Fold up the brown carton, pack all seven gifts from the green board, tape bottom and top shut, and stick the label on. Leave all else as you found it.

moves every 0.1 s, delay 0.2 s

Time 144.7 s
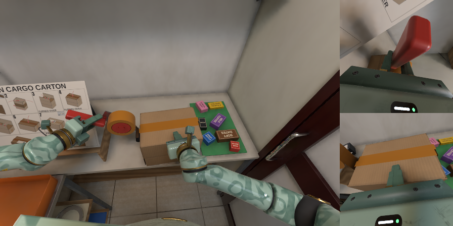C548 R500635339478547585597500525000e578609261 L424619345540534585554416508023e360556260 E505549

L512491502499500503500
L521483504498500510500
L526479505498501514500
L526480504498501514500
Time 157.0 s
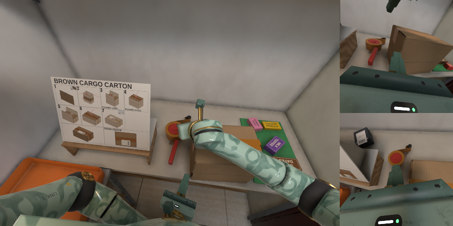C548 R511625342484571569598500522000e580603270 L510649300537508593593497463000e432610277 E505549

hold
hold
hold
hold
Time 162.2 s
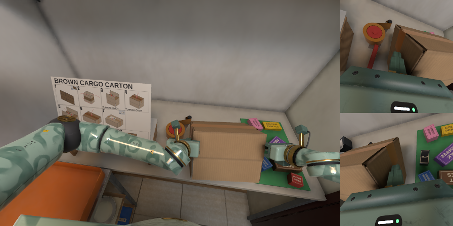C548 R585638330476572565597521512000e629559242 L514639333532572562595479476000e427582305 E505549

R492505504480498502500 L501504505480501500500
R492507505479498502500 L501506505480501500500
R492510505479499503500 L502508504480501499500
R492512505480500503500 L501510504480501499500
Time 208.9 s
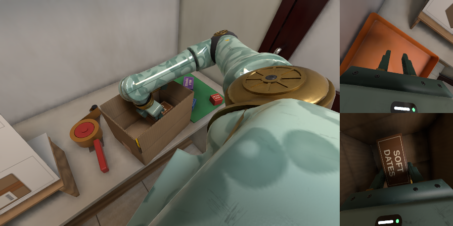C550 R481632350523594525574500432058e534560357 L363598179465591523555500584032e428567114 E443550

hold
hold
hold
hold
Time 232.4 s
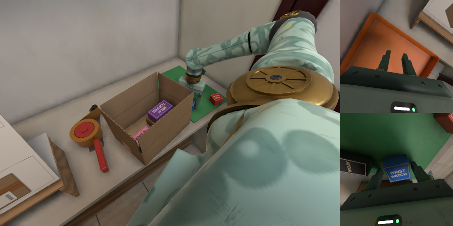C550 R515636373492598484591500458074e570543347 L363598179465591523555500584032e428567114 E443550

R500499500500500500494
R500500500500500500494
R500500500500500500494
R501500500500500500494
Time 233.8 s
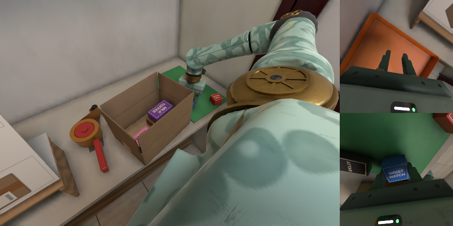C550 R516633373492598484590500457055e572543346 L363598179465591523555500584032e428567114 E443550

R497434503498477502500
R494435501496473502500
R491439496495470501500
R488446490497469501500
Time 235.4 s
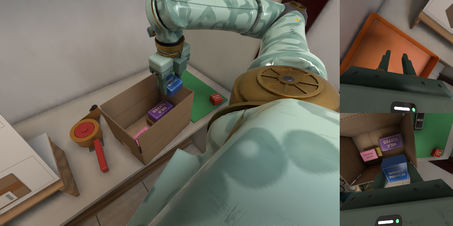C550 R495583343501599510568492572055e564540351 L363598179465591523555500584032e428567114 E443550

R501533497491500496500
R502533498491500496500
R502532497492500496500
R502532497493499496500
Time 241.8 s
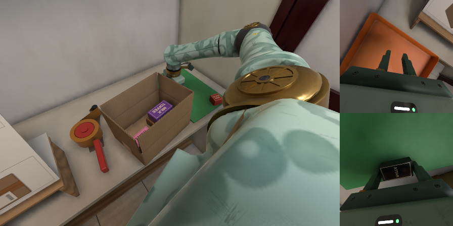C550 R499637393500600500555500417077e553552355 L363598180465591523555500584032e428567114 E443550

R500500500500500500494
hold
R500500500500500500494
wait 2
R500481500
R501460499
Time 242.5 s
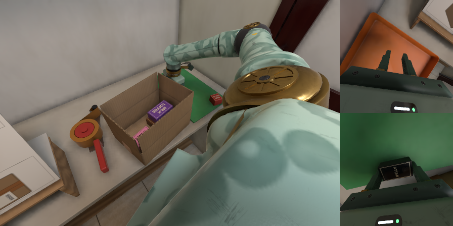C550 R499637393500600500555500417075e553552355 L363598180465591523555500584032e428567114 E443550

R502444500500499500500
R502439498500498500500
R502436492499497500500
R502436485499496500500
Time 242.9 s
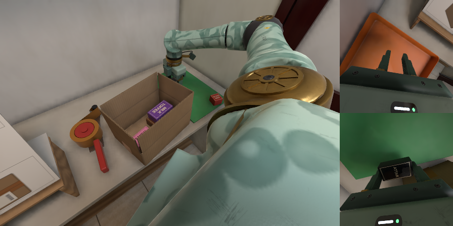C550 R499617392500600501557501418075e558546353 L363598180465591523555500584032e428567114 E443550

R500441479500496500500
R496448474500496500500
R490459467499496500500
R483471459499495500500
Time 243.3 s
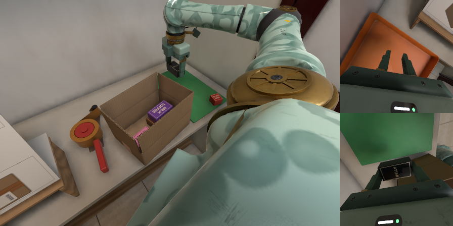C550 R499593384499600501561501421075e564542351 L363598180465591523555500584032e428567114 E443550

R476484451500495499500
R471493445500495500500
R468497442499496500500
R468499440499496500500e470502513
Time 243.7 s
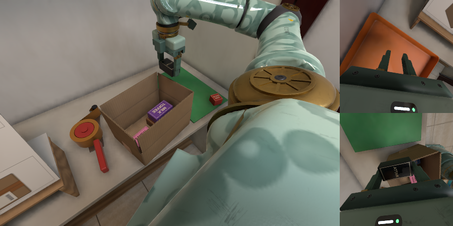C550 R490585365500600501566501425075e561542352 L363598180465591523555500584032e428567114 E443550

R468500439499495500500e464502513
R468499440499495501500
R468499440499496500500
R470499443499496500500
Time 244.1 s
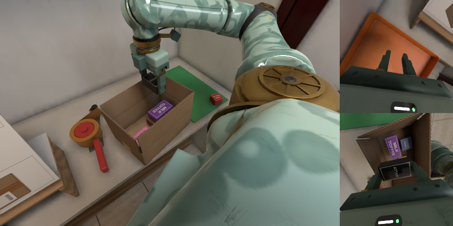C550 R477584341500600501571501429075e546542358 L363598179465591523555500584032e428567114 E443550

R480500463
hold
R500500497
hold
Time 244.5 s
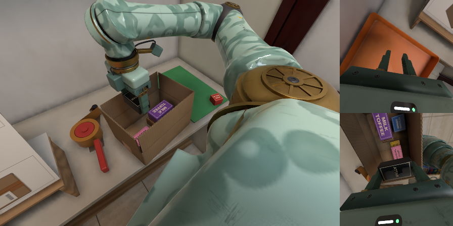C550 R469584325500600500573500432075e531542360 L363598179465591523555500584032e428567114 E443550

R500502499
R499513500
R500526501
R501533501
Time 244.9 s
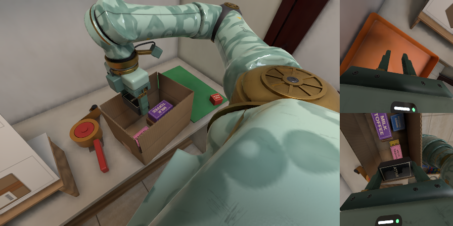C550 R469585325500600500573500432075e531543360 L363598179465591523555500584032e428567114 E443550

R501534500
R500534500
R500534500
R501534500
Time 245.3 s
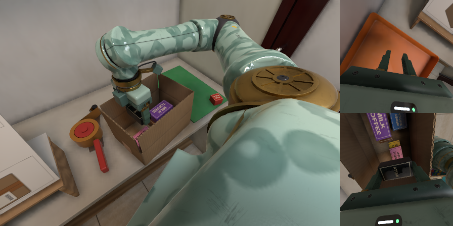C550 R468601325500600500573500432075e532551359 L363598179465591523555500584032e428567114 E443550

R501534500
R500533500
R500531499
R501525500
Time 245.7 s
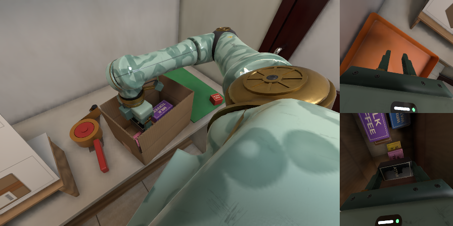C550 R468616325500600500573500432075e533558358 L363598179465591523555500584032e428567114 E443550

R501519500500500500511
R501510500
hold
hold
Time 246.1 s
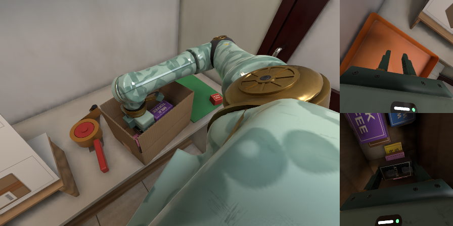C550 R468624325500600500573500432086e533562357 L363598179465591523555500584032e428567114 E443550

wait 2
R500475500
R499450500501500501500
R499436500
R501437501
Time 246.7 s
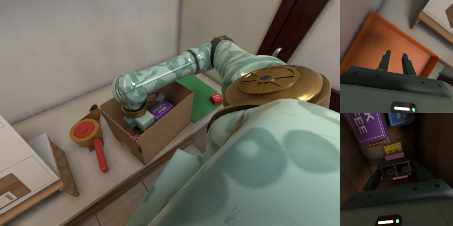C550 R468618325500600500573500432086e533557358 L363598179465591523555500584032e428567114 E443550

R506442505500504500500
R514450512500509500494
R528467524501518500500
R540483536502527501494
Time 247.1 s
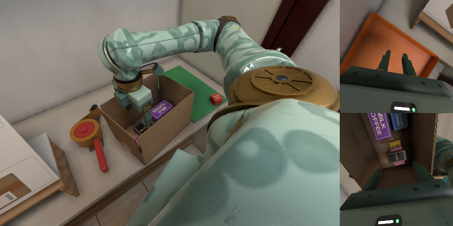C550 R470593327499600501571502429086e536546359 L363598179465591523555500584032e428567114 E443550

R548494543502533502494
R552498546502535502494
R552500546502536502495
R552500546502536502500
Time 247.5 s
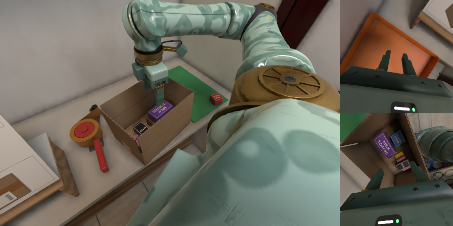C550 R486586342497600503538504408070e562541352 L363598179465591523555500584032e428567114 E443550

R552500546502536503500
R552500546502535503500
R552503543502535504500
R550509537502535504500e526499472
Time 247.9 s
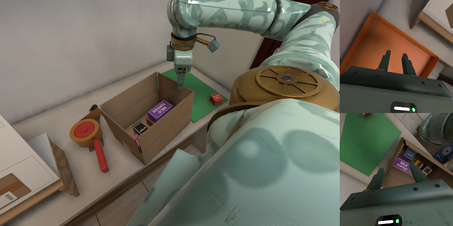C550 R508587361495600507487507401069e582537338 L363598179465591523555500584032e428567114 E443550

R550519527502535504500
R549529517502535504500
R548539507502535505500e522504468
R545545501501534505500e519509470
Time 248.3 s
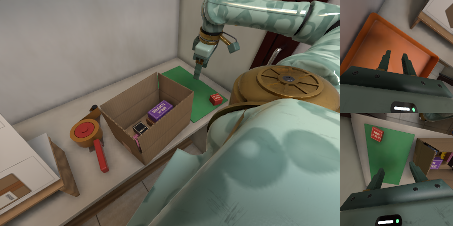C550 R529593375494599512440506420069e592537325 L362598180465591523555500584032e428567114 E443550

R538552501501529505500e512513479
R529553504501522504500e505514490
R517535504501513502500
R506513502
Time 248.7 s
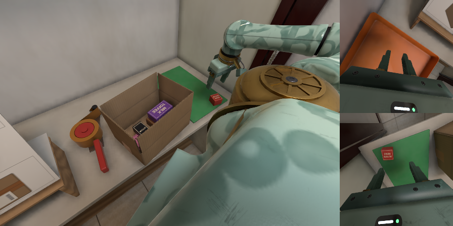C550 R546613377493599516411501455069e597542317 L362598180465591523555500584032e428567114 E443550

hold
hold
hold
hold
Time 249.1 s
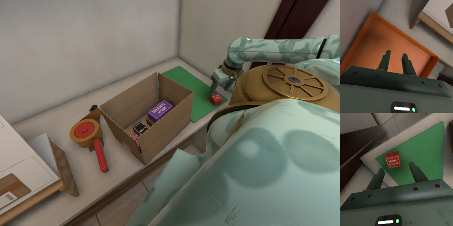C550 R549619378493598517407500462069e598542316 L363598180465591523555500584032e428567114 E443550

hold
hold
R500500501
hold
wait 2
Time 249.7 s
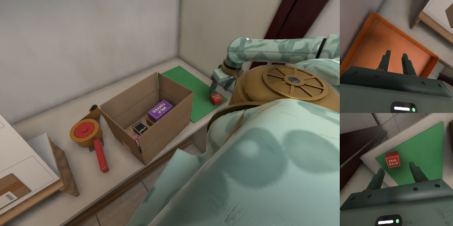C550 R549619378493598517408500462069e598542316 L363598179465591523555500584032e428567114 E443550

R503512506499501500500
R505526512
R504530512e493512512
R503527507
R502523502
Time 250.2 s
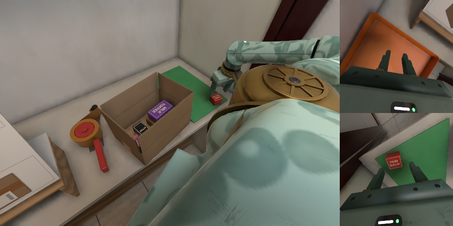C550 R550626381493599516407500463069e595545321 L363598179465591523555500584032e428567114 E443550

R501521500
R500513500
R500505500
hold
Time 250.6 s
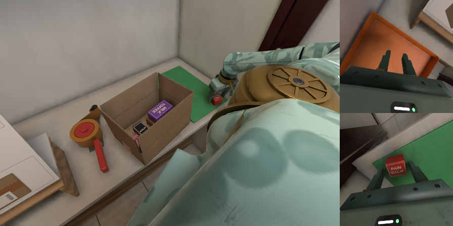C550 R550635382493599516407500463069e594547323 L363598180465591523555500584032e428567114 E443550

R500499500500501500494
R500499500
R500499500500500500500
R501500499500500500494
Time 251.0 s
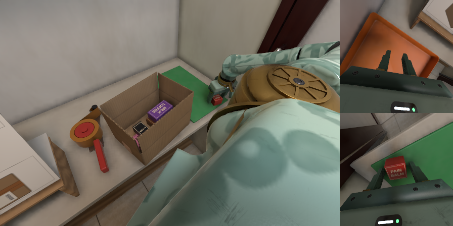C550 R550636382493598516407500464063e593547324 L363598180465591523555500584032e428567114 E443550

hold
R500500500500500500494
hold
R500499500500500500494
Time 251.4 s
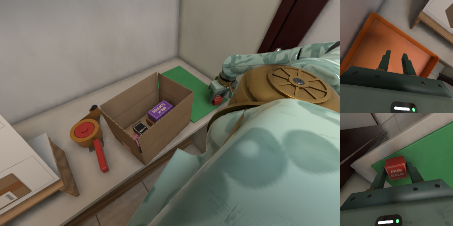C550 R551636382493599516407500464057e593547324 L363598180465591523555500584032e428567114 E443550

hold
R500500500500500500494
R500500500
R500500500500500500494
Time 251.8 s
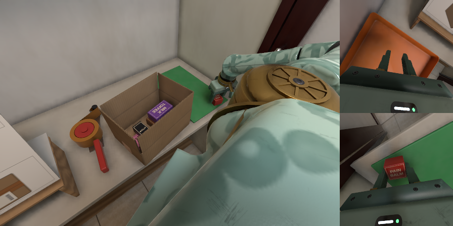C550 R551636382493599516407500464045e593547324 L363598180465591523555500584032e428567114 E443550

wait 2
R499480500e504497494
R497459499e508491488
R489445496500498500500e507487489
R480440494500496500500e503486495
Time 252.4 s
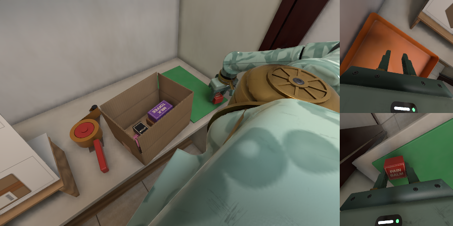C550 R550628382493598516407500464045e595545321 L362598180465591523555500584032e428567114 E443550

R471439494500495500500e498485503
R466441494500494500500e494486509
R462446493500493500500e490488515
R458451490500492500500e487490519
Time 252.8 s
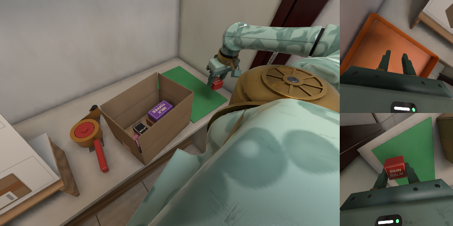C550 R541606380493598516409500459045e596541320 L362598180465591523555500584032e428567114 E443550

R455461485500493500500e483491523
R451472480499493500500e479495527
R446483474499493500500e475498530
R442492469500492500500e470503533
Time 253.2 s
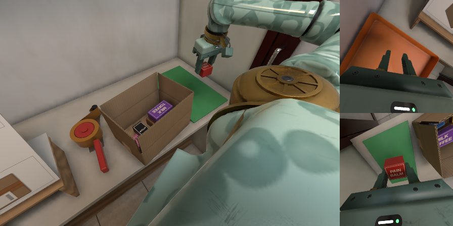C550 R521587374491598515414501448045e589536330 L363598180465591523555500584032e428567114 E443550

R440497466500492501500
R440499466500493501500
R440500465500493501500
R440500465500492501500
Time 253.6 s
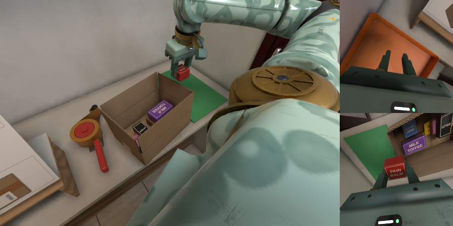C550 R497584360490599514420501439045e573538345 L363598180465591523555500584032e428567114 E443550

R439499465500492501500
R439499465500493501500e427513523
R440500465500493501500e426507515
R443499467500493501500
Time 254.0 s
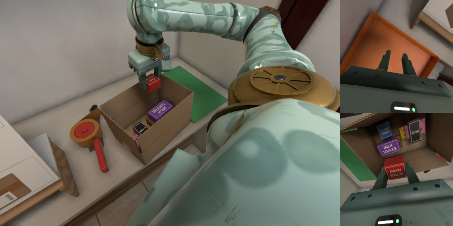C550 R472585346489599513427500431045e546545357 L363598180465591523555500584032e428567114 E443550

R464500478
hold
hold
R502499501
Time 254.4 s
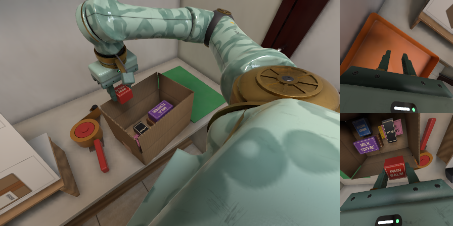C550 R456585336487598512432500427045e527546360 L363598180465591523555500584032e428567114 E443550

R500502500
R500513500
R501525501
R502531502
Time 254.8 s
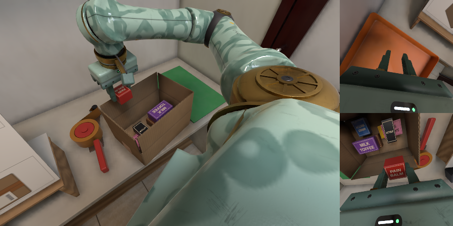C550 R456585336487598512432500427045e527546360 L363598180465591523555500584032e428567114 E443550

R501531502
R501532501
R501531500
R501532500
